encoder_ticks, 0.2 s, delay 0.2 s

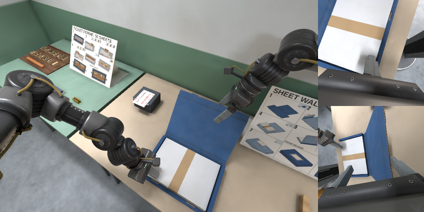R joints 98 48 -101 107 -62 16 -90, 514 -236 1055, 2 41 -91, 88 -44 -18, 109. L joints 80 17 -126 117 -26 -22 -125, 344 14 860, -5 -49 -87, -89 42 -19, 0. Torso joints 818. Base. Head 0 48. Camera 128 0 1512, 67 0 -74, 0 -100 0
3166,2599,902,3262,1341,2225,1026,109,2962,2244,618,3382,1748,1800,627,0,818,0,0,2048,2047,2595

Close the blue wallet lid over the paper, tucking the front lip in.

3199,2576,937,3430,1319,2274,1226,108,2956,2241,616,3375,1750,1798,624,0,816,0,0,2048,2047,2595
